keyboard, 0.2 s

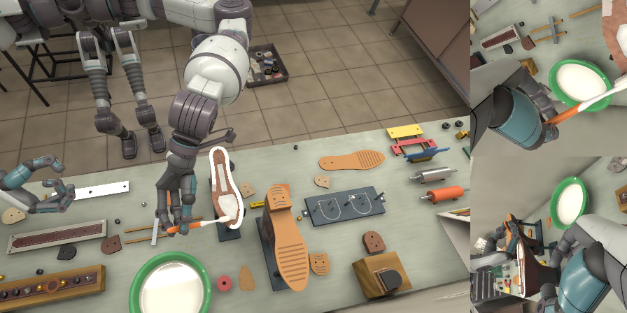R -370 610 299, 87 1 50, 40 59 -70, 16, tips 24 33 133, 26 84 136, 9 54 93. L -102 626 187, 13 36 -92, 68 -71 -18, 4, tips 21 -44 154, 32 -68 153, 6 -69 156. Base. Camera 909, 3 86 51, 100 -3 0

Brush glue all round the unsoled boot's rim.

L> a6 w7 x4 thumb 0 -1 -1 index 0 1 0
